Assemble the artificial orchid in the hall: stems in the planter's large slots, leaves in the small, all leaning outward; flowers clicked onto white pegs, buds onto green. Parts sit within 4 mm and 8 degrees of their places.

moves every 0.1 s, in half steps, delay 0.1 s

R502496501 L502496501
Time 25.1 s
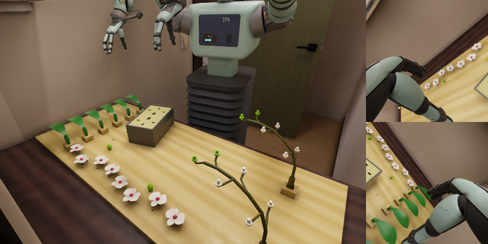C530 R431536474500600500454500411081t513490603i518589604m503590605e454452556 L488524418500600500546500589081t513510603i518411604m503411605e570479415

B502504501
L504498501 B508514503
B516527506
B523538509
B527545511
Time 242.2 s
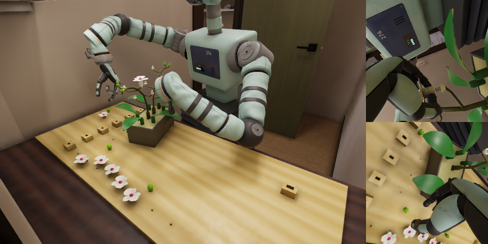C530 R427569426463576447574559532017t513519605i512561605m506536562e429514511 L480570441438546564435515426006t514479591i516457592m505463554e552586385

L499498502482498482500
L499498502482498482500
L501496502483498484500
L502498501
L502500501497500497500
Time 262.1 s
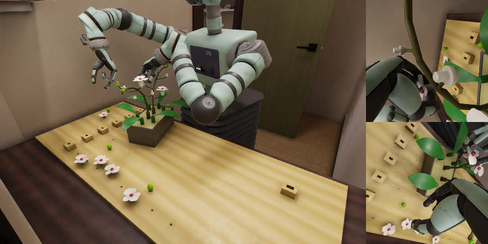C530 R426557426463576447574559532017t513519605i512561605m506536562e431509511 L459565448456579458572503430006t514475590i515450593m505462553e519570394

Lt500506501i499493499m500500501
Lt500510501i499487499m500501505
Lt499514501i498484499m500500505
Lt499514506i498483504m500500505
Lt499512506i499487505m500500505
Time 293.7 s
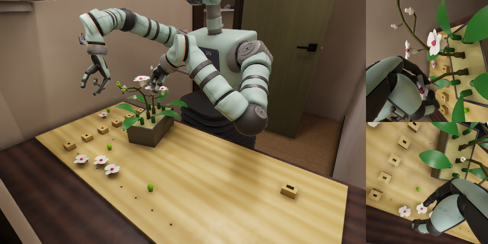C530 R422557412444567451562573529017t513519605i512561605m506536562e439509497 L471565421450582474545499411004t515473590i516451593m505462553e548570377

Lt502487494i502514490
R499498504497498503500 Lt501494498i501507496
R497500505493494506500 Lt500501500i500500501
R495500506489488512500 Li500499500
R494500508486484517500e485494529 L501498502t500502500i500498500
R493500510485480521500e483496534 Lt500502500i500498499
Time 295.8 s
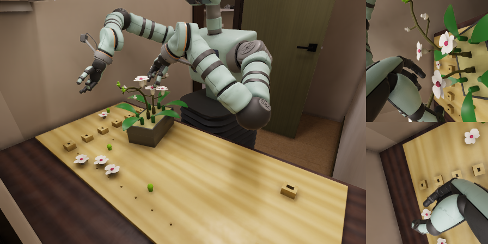C530 R411557418464532413475587543017t513519605i512561605m506536562e429508516 L473555418447581476541500409039t513496596i513426597m505463562e549563374

R494490508531484506500 L527528405502522508500
R495490510533486505500 L506550407502520506500
R497490511534486503500 L486564417501516504500
R499490511533486499500 L473570427501514502500
R503492510530486497500 L460572434498512501500e469534523
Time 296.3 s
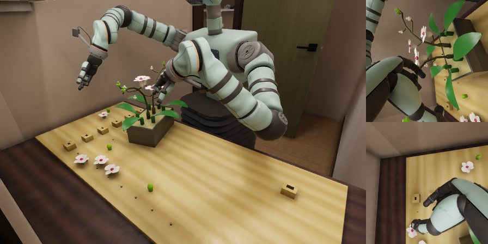C530 R410556421474556421462569562017t513519605i512561605m506536562e432506513 L477563394439578490522505403039t513496596i513426597m505463562e562575376

R505494509528488496500 L450574442498510499500
R506498513522492496500 L443576452497508497500
R507502517514494498500 L436576458495506497500
R504504520 L430572466494504495500
R499506519 L426568473496502493500
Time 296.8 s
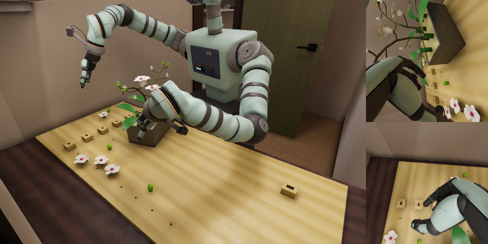C530 R411556424484573434457555572017t513519605i512561605m506536562e434505509 L463583379439579496512505401039t513496596i513426597m505463562e550580382

R498504513 L424564482496500493500
L430560487493498491500
L444552493493498491500
L458542498494498493500
L473532501494498495500
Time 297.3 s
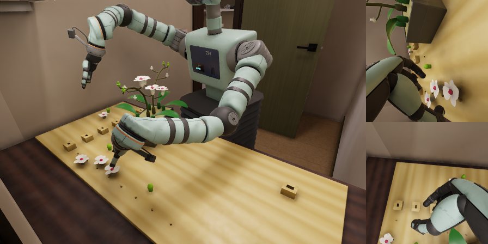C530 R411557426484574434457554572017t513519605i512561605m506536562e433505510 L445601373444583496511502401039t513496596i513426597m505463562e530575388

L488522503497498497500
L497510503498498499500
hold
hold
hold
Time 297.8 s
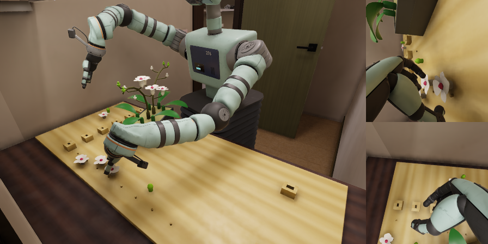C530 R411557426484574434457554572017t513519605i512561605m506536562e433505510 L441606372446584493512500401039t513496596i513426597m505463562e525574391

hold
L503502503
L503510503
L503520503
L503524503
L503520503
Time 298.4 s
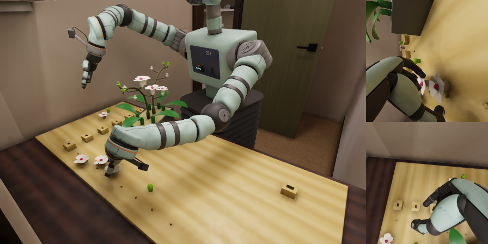C530 R411557426484574434457554572017t513519605i512561605m506536562e433505510 L441609372446584493512500401039t513496596i513426597m505463562e526574391

L503514503t500497497i500503497
L503508503t500495495i500505494
L503502503t500493495i500507495
L501500504t500492497i500504498
L501502504t500498500i500502499m500500499
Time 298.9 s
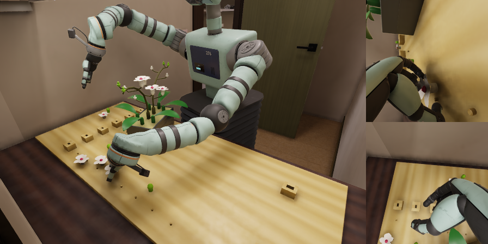C530 R411557426484574434457554572017t513519605i512561605m506536562e433505510 L441614372446584493512500401032t513491592i513431592m505463562e525576392

L502500501t500497499i500502499m500501500
Lt500499499m500501500
Lt500496499i500504499m500500499
Lt500499500i500502501m500499500
Lt501497500i501505501
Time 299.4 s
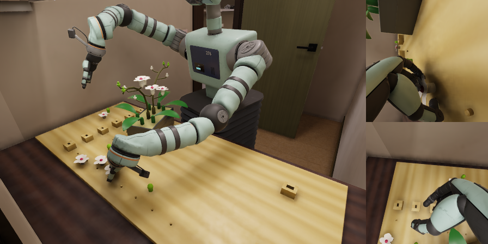C530 R411557426484574434457554572017t513519605i512561605m506536562e433505510 L441615372446584493512500401024t513486590i513435591m505464562e525576392

Lt501497500i501505500m500500501
Li501505500
Lt500498500i500505500
Lt500498500i500505500
Lt500497500i500505500
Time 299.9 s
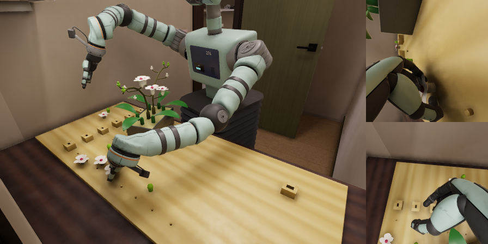C530 R411557426484574434457554572017t513519605i512561605m506536562e433505510 L441615372446584493512500401017t514482591i514441592m505463562e525576392

Lt501496500i501505500
Lt501496500i501505500
Lt501496500i501505500
Lt500496500i500505500
Li500505500
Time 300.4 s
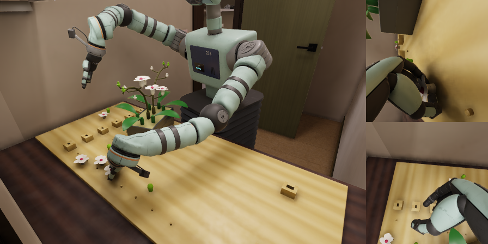C530 R411557426484574434457554572017t513519605i512561605m506536562e433505510 L441615372446584493512500401009t515478591i515449592m505463562e525576392

Lt500496500i500505500
Lt500500499i500502499
Lt500497498i501503497m500500498
Lm500500497
Lt501495498i501504498
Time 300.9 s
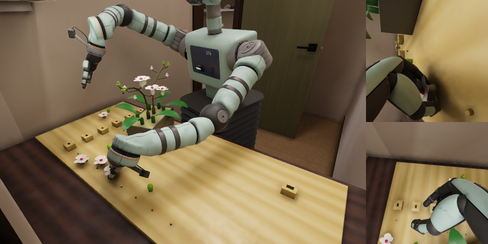C530 R411557426484574434457554572017t513519605i512561605m506536562e433505510 L441615372446584493512500401006t514476591i515452592m505463562e525576392

L503490503m500500497
L503482503m500500497
L503474503t500497499
L503468503
L503468503m500500497
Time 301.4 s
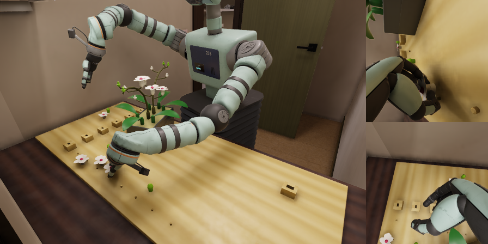C530 R411557426484574434457554572017t513519605i512561605m506536562e433505510 L441612372446584493513500401004t515474590i516452592m505463557e525575392

L501470504
L501480504
L503490503
hold
hold
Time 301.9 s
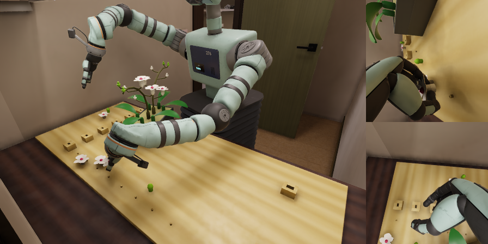C530 R411557426484574434457554572017t513519605i512561605m506536562e433505510 L441607373446584493512500401004t515474590i516452592m505463554e526574391

hold
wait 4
L512482505
L521468508
L537454512501500502500
L553444518503500503500
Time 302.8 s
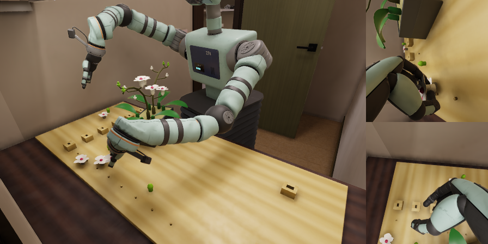C530 R411557426484574434457555572017t513519605i512561605m506536562e433505510 L444602374446584493513500401003t515474590i516452591m505463554e529575389

L566436527504502505500
L573432535502504506500
L572430542502506506500
L570430547504510505500e551500481
L563432553503510503500
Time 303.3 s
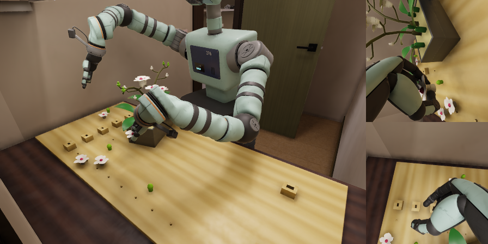C530 R411557426484574434457554572017t513519605i512561605m506536562e433505510 L462585382442581495510501401003t515474590i516452591m505463554e546580383

L558432558501512504500
L554432566501514502500
L550434571502514501500
L545436577502516501500
L538440581501518502500e493476490
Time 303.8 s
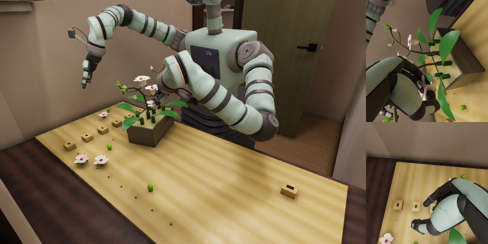C530 R411557426484574434457554572017t513519605i512561605m506536562e433505510 L477567399439579501500501400003t515474590i516452591m505463554e557576378

L529444587501520502500
L525448593500522500500
L519452596500524500500
L514458598500524500500
L508464602500526500500
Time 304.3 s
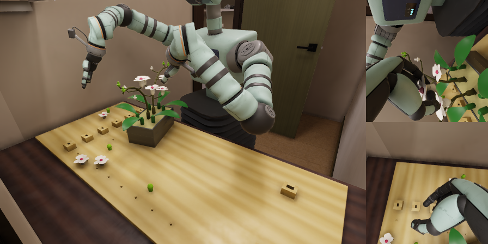C530 R411557426484574434457554572017t513519605i512561605m506536562e433505510 L484554423440579512481500402003t515474590i516452591m505463554e552568375

L504472601498528499500e423480520
L499480598498528499500
L495490591499526498500
L496502574499522498500
L497510555500518500500
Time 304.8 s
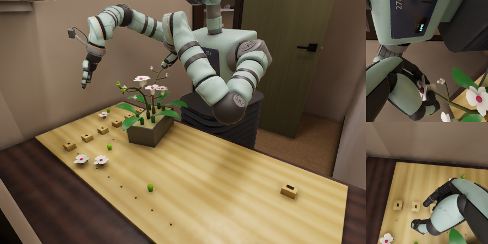C530 R411557426484574434457554572017t513519605i512561605m506536562e433505510 L484550449446581524458498409003t515474590i516452591m505463554e533562380

L499514534502512499500
L500514515502506499500
hold
L501500502
hold
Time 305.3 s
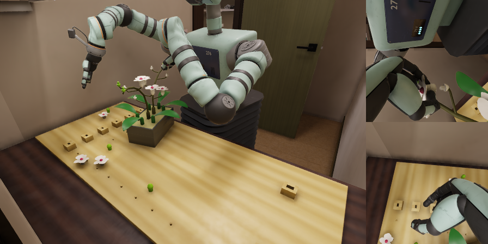C530 R411557426484574434457554572017t513519605i512561605m506536562e433505510 L483553455448581528451499413003t515474590i516452591m505463554e528564384

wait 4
L502498499
hold
hold
hold
L500502500498500499500
L500506500
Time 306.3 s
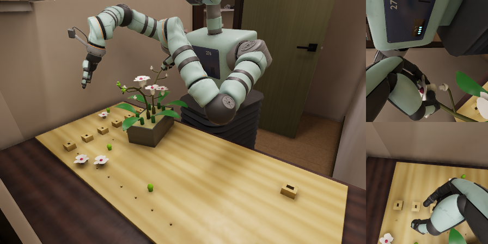C530 R411557426484574434457555572017t513519605i512561605m506536562e433505510 L483553455448581528451499413003t515474590i516452591m505463554e528564384

L502506499498500499500
L502504501
L501504504
L499502504
L499500504
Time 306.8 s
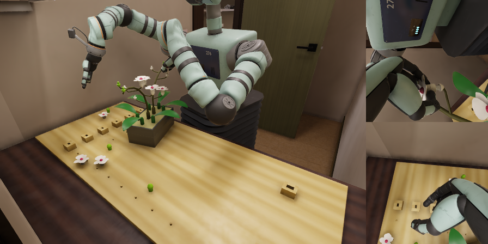C530 R411557426484574434457555572017t513519605i512561605m506536562e433505510 L483556454449582527451498413003t515474590i516452591m505463554e528565384

L501500504
L503502503
L502504501
hold
hold
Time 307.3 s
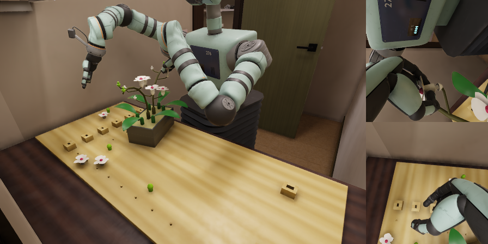C530 R411557426484574434457555572017t513519605i512561605m506536562e433505510 L483557455449582527451498413003t514474590i516453591m505463554e528566385

hold
L501494502
L501490502
L502486501
L502484501
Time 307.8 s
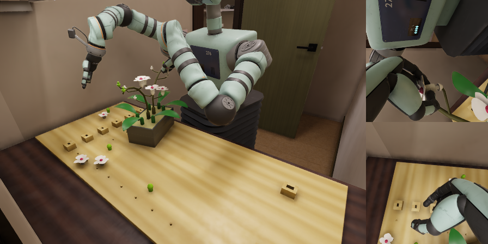C530 R411557426484574434457554572017t513519605i512561605m506536562e433505510 L483556455449582527451498413003t514474590i516452591m505463554e528565384

hold
hold
hold
L504498499505500503500
L505498494508500506500t501498499i500504498m500499500
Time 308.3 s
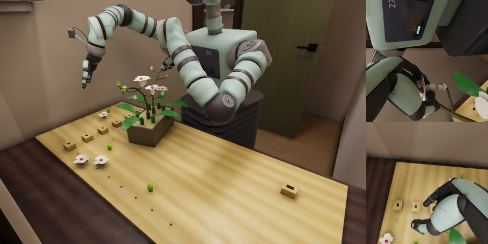C530 R411557426484574434457555572017t513519605i512561605m506536562e433505510 L483554455449582527451498413003t515474590i516452591m505463554e528563384

L505502496506500505500
L504504501
L501504504
L499502504e496510507
L499502504
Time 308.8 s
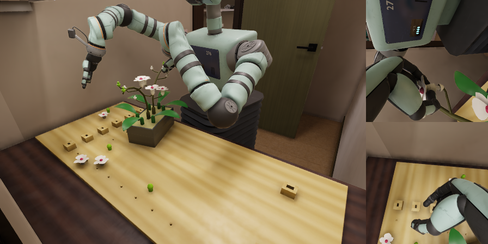C530 R411557426484574434457554572017t513519605i512561605m506536562e433505510 L483555454446579530451500413004t515474590i515453591m505463554e530567384

L501502504
L502502501
L502502499
hold
hold
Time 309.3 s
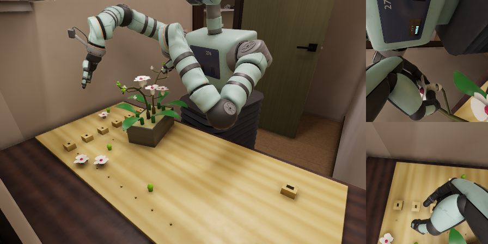C530 R411557426484574434457555572017t513519605i512561605m506536562e433505510 L483557454447579530451500413004t515474590i515452591m505463554e530569385

L502498501
hold
Lt500496499i501506497
L502502501496500501500t501492497i502510495
L501506504494500502500t501487494i503514491
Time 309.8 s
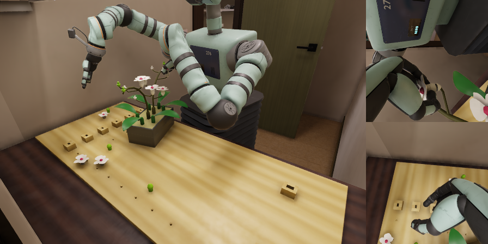C530 R411557426484574434457555572017t513519605i512561605m506536562e433505510 L483557454446579530451500413004t515474590i515452592m505462554e530569385

L501508504494500502500m500500499
L501510502t501486494i503514491
L501512502
L498510501m500500499
L498508499
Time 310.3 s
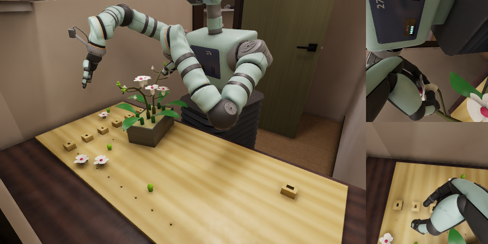C530 R411557426484574434457555572017t513519605i512561605m506536562e433505510 L484559455446579527451497413004t515474590i515452592m505462553e530569385

L496506499
L496496499
L495490497
L498490499
hold
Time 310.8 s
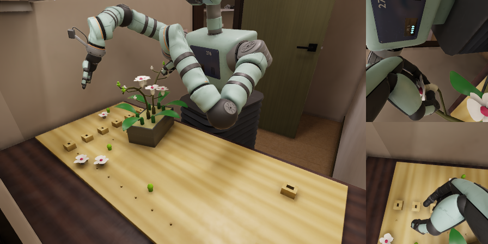C530 R410558426484574434457554572017t513519605i512561605m506536562e433505510 L483558454446580527451497413004t514474590i515452592m505462553e530569385

hold
hold
hold
hold
hold
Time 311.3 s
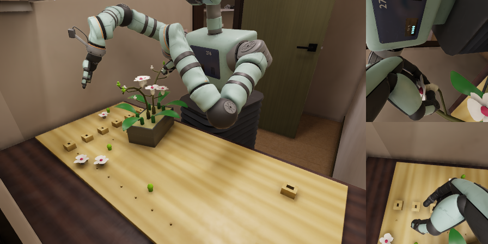C530 R411557426484574434457555572017t513519605i512561605m506536562e433505510 L483558454446579527451497413004t515474590i515452592m505462553e530568385

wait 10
Lt502487495i503515490
hold
hold
hold
L502498499t502486494i503516488
L500500500t501489496i502513492
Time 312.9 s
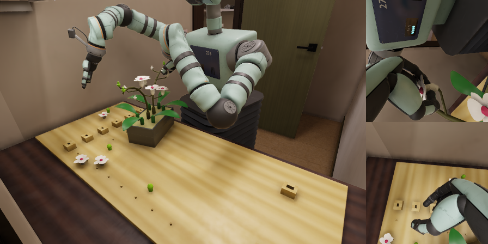C530 R411557426484574434457555572017t513519605i512561605m506536562e433505510 L483558454446579527451497413004t515474590i516452592m505462553e530568385

L500500500t501496499i501505498
Lt500501500i500499500
Lt500501500
Lt500502500i500498500
Lt500503500i500498499
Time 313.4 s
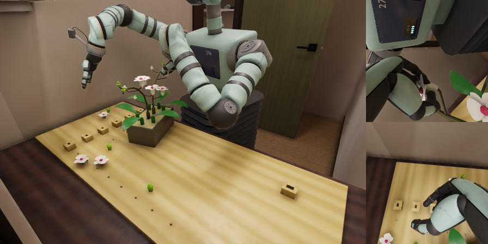C530 R411557426484574434457555572017t513519605i512561605m506536562e433505510 L483558454446580527451497413006t515475590i516450593m505462553e530568385

Lt499506500i499493499m500500501
Lt499510500i498486499m500501504
Lt498512501i497484499m500501505
Lt499514506i498483503m500501507
Lt499512507i499488505m500500506
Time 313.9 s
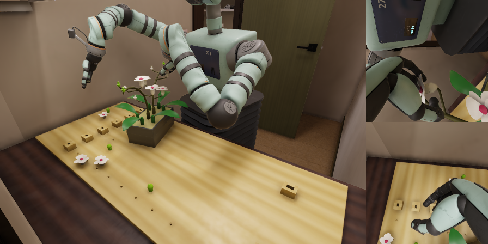C530 R411557426484574434457555572017t513519605i512561605m506536562e433505510 L483558454446580527451496413025t513487591i514435592m505464557e530568385

Lt500507504
hold
Lt500501500i500499501
L502494501
L503480503
L503464503
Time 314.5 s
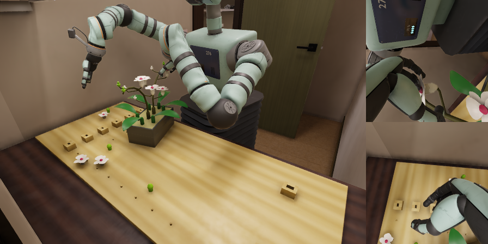C530 R411557426484574434457555572017t513519605i512561605m506536562e433505510 L483558454446580527451497413039t513496597i513425597m505463562e530568385

L494452493501498502500
L478448481504494505500
L456458463509484508500e494492502
L438470449511478509500e497512505
L429480441510476512500e498516507
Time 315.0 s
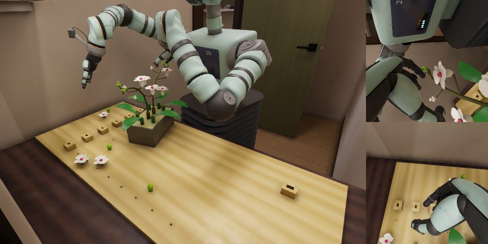C530 R411557426484574434457555572017t513519605i512561605m506536562e433505510 L477547450442577526456498410039t513496597i513425597m505463562e527561383

L426486438510474512500
L426490438509476510500
L425496436509478508500
L425502436508478506500
L427508436507478504500e480510518
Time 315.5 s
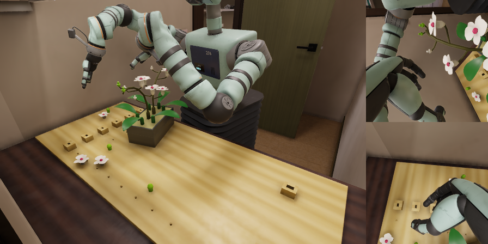C530 R411557426484574434457554572017t513519605i512561605m506536562e433505510 L457544432431570520476504403039t513496597i513425597m505463562e526564385

L429514433505480503500e478508519
L431522433504482501500e478502519
L435530431504484501500
L441540432502484499500
L448552436501484498500
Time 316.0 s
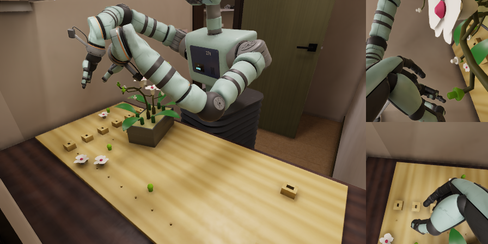C530 R411557426484574434457555572017t513519605i512561605m506536562e433505510 L437549413428568513492511401039t513496597i513425597m505463562e521564390

L455560438501486496500
L464570442498488494500
L474578447496490493500
L485584454495490489500
L492588459495492489500
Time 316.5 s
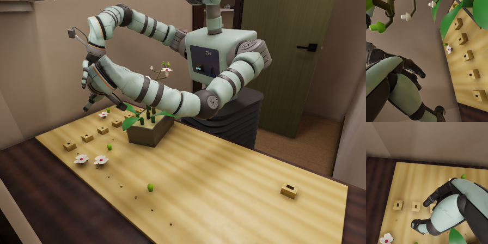C530 R411557426484574434457554572017t513519605i512561605m506536562e433505510 L425567396430571506503512401039t513496597i513425597m505463562e517564393

L500592465494494487500
L507592473494494485500
L512586478492494486500
L514576483492496488500
L514564490493498490500
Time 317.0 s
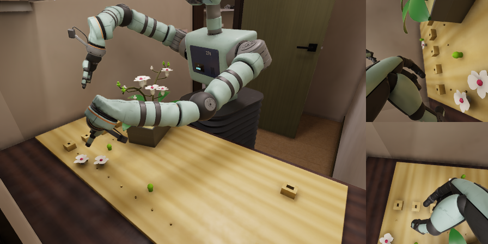C530 R411557426484574434457554572017t513519605i512561605m506536562e433505510 L425592386439580499510506401039t513496597i513425597m505463562e516567395

L512550497493500490500
L508534500494500493500
L505520503497500497500
L505508503
hold
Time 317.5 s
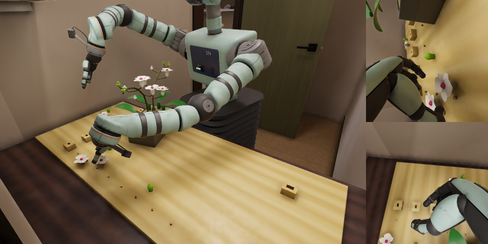C530 R411557426484574434457555572017t513519605i512561605m506536562e433505510 L427606384445584495511501401039t513496597i513425597m505463562e515569397

hold
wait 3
L505494503
L506494505
hold
hold
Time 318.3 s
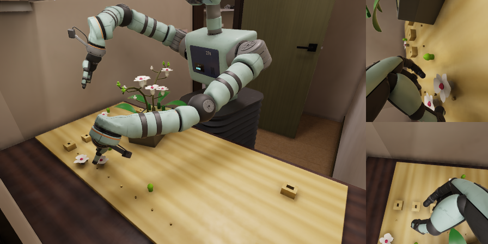C530 R411557426484574434457555572017t513519605i512561605m506536562e433505510 L428606384446584494511500401039t513496597i513425597m505463562e516569397

hold
L502504501499502498500
L504512501
L504520501
L504524501
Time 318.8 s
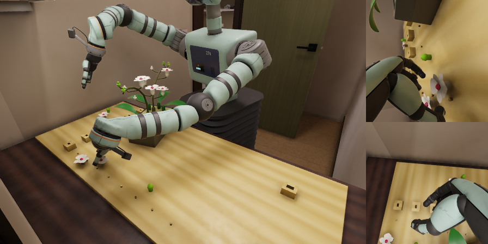C530 R411557426484574434457555572017t513519605i512561605m506536562e433505510 L428608384446584495510500400039t513496597i513425597m505463562e515568397

L505520503498500501500
L506514505t500497497i500503497
L506508505t500495494i500505494
L505502503t500493494i500507495
L505502503t500490496
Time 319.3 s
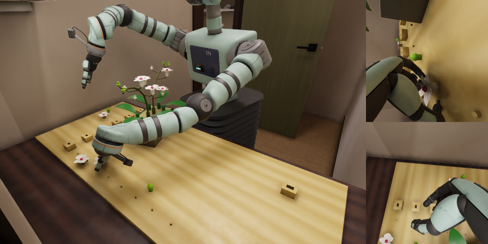C530 R411557426484574434457555572017t513519605i512561605m506536562e433505510 L428614384446584494510500400033t513492593i513430593m505463562e514569399

L503502503t500495498i500504499
Lt501495500i501505500
Lt500499500i500502500
Li500502500
Lt500498500i500505500
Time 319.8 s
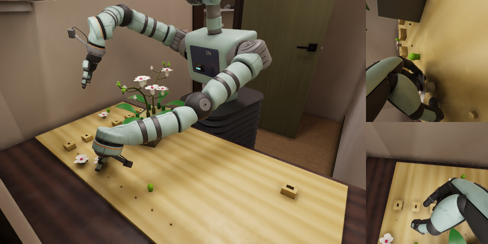C530 R411557426484574434457555572017t513519605i512561605m506536562e433505510 L428615384446584494510500400023t513485591i513436592m505463562e513568399

hold
Lt501498500i501505500
Lt501497500i501505500
Li501505500
Lt500496500i500505500
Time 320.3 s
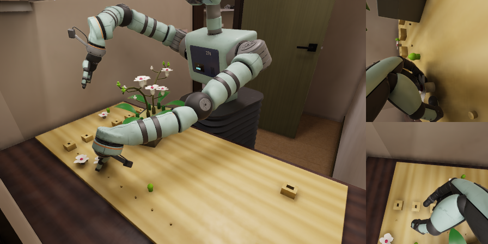C530 R411557426484574434457555572017t513519605i512561605m506536562e433505510 L428615384446584494510500400017t514482591i514442592m505463562e513568399

Lt500496500i500505500
Li500505500
Lt501497500i501505500
Lt501497500i501505500
Lt500496500i500505500
